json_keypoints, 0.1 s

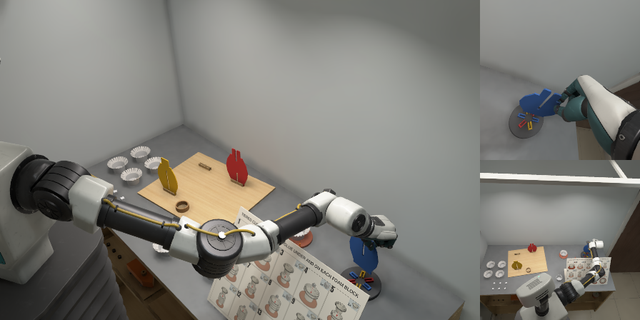R 377 -790 186, 14 0 -99, 72 -69 10, 0, tips 15 41 124, 16 54 125, 6 44 67, -9 40 59, -20 39 54. Base. Camera -564 -822 1117, 75 32 -58, 35 -94 -6
{"arm": {"points": [360.8, -789.1, 305.3, 369.9, -782.7, 185.4, 384.2, -796.5, 187.4], "thumb": [14.6, 40.7, 123.8], "index": [16.3, 54.0, 125.4], "middle": [6.2, 43.8, 66.7], "ring": [-9.4, 40.2, 59.0], "little": [-20.1, 38.8, 53.6]}, "base": [0.0, 0.0, 0.000]}

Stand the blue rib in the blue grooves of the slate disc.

{"arm": {"points": [358.9, -791.7, 286.3, 368.5, -785.9, 166.4, 382.8, -799.7, 168.6], "thumb": [15.9, 48.8, 120.9], "index": [17.7, 46.4, 122.8], "middle": [6.1, 43.7, 66.5], "ring": [-9.6, 40.5, 58.6], "little": [-19.8, 39.3, 53.9]}, "base": [0.1, -0.2, 0.000]}
